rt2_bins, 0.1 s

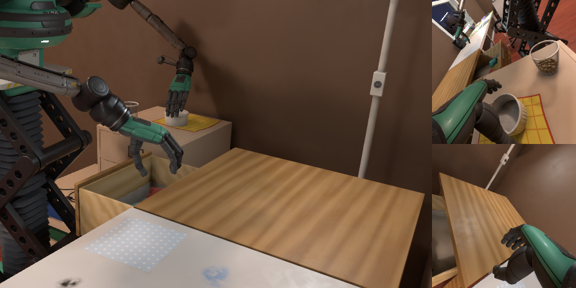R 486 -137 281, 18 10 -98, 85 48 20, 49, tips 15 15 124, 21 79 125, 4 79 125, -13 80 122, -28 82 109. L 236 517 226, -1 0 -100, -15 99 0, 96, tips 15 20 119, 21 -116 118, 4 -117 119, -12 -117 116, -28 -114 95. Base. Camera 892 -984 670, -29 90 -33, 94 33 7

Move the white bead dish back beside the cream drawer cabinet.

0 128 128 128 128 128 128 123 128 128 128 128 128 128 128 128 128 128 128 128 128 128 128 128 128 123 128 128 128 0 128 129 128 128 128 128 128 128 128 128 128 128 128 128 128 128 128 128
